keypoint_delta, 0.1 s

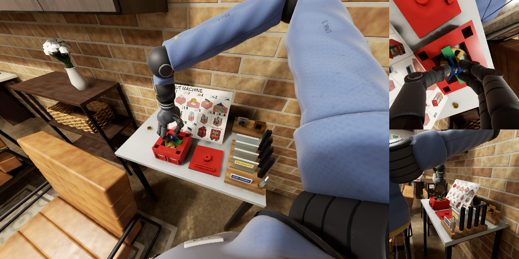R -115 484 458, -1 100 -1, -76 -2 -65, 15, tips 0 -19 176, 15 18 177, -15 19 177. Base. Head -19 43. Camera 575, 0 69 72, 100 0 0

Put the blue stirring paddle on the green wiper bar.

R501506500488500491510501510t500507497i500495498m500494498 B500500500
